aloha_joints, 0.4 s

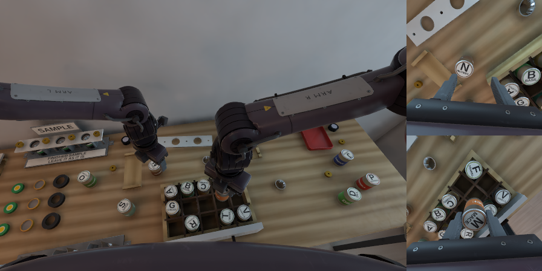R joints 95 24 -111 122 -72 -6 41, 329 -61 183, 0 0 -100, -57 -82 0, 44. L joints 94 36 -121 102 -61 -2 119, 443 170 124, -1 0 -100, -57 -82 1, 66. Torso joints 862. Base. Head 0 55. Camera 129 1 742, 57 0 -82, 0 -100 0
[1.641, 0.634, -2.120, 1.780, -1.062, -0.043, 2.083, 0.60, 1.657, 0.419, -1.936, 2.132, -1.251, -0.109, 0.715, 0.40, 0.862, 0.000, 0.000, 0.000, -0.003, 0.958]

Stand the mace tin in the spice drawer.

[1.591, 0.639, -2.151, 1.681, -1.005, -0.043, 1.991, 0.60, 1.564, 0.232, -1.943, 1.993, -1.230, -0.161, 0.769, 0.31, 0.870, 0.000, 0.000, 0.000, -0.004, 0.956]
